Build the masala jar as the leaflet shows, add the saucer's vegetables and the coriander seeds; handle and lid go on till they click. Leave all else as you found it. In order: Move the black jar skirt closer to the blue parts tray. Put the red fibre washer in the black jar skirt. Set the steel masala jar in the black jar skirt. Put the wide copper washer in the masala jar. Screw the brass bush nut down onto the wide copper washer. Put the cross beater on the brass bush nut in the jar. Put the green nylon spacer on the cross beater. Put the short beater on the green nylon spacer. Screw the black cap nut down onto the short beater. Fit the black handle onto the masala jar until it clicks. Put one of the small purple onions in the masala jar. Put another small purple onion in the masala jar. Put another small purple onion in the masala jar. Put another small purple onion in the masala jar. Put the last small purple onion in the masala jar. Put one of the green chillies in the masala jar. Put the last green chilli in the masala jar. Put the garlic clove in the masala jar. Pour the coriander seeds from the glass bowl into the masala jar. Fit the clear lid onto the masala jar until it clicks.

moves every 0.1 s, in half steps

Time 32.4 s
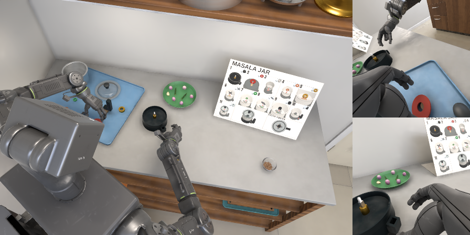C556 R502759403458571557581500559051t512508605i520571605m505571605r491534555l482533550e525724292 L415760421489596476404496528062t513498604i520423606m505423605r492466556l482467550e359689385

L502552499t500494500i500504500m500505500e520524504
L502544499t500494500i500504500m500505500
L499532498t500495500i500504500m500505500
L499518498t500495500i500504500m500505500
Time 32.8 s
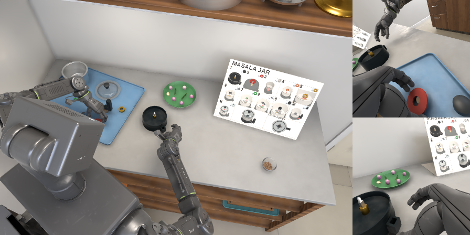C556 R502759403458571557581500559051t512508605i520571605m505571605r491534555l482533550e525724292 L415766421489596475404496528052t513492604i519427606m505428605r492466556l482467550e362692385

Lt500495500i500504500m500505500
L501502497t500495500i500504500m500505500
Li500504500m500505500
Lt500501500i500504500m501500500
Li500505500m500499500
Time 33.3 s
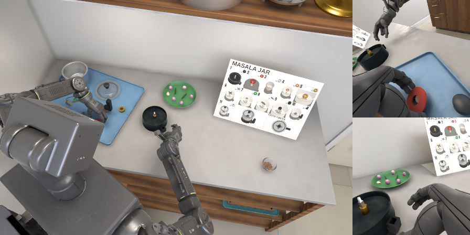C556 R502759403458571557581500559051t512508605i520571605m505571605r491534555l482533550e525724292 L416768421489596476404496528044t513489604i520432606m505433605r492466556l482467550e362693385

Lt500496500i500501500m500502500
Lt500490499i500502499m500505499r500500498l500500498
Lt501485498i500504499m500507498l501500498
Lt500487498r500500497
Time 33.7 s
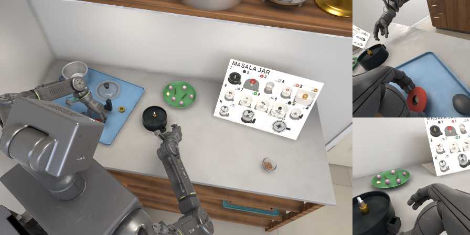C556 R502759403458571557581500559051t512508605i520571605m505571605r491534555l482533550e525724292 L416768421489596476404496528042t513487604i520432605m505433605r492466554l482467549e362693385

Lt500487498i500506500m500507499l501500498
Li499507500r500500498
L499496498r500500498l500500498
L499482498r500500498l500500498
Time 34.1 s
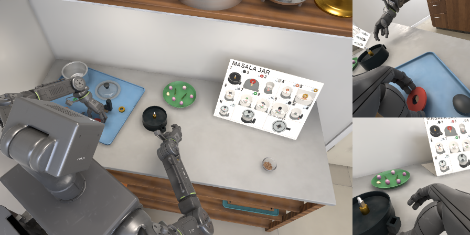C556 R502759403458571557581500559051t512508605i520571605m505571605r491534555l482533550e525724292 L416767421489596476404496528038t513485604i520435605m506433606r492466552l482467547e362693385

L499462498t501489499m500510498r500500498
L499430498
L506406495502500499500r500500498l500499498
L536396497505500496500
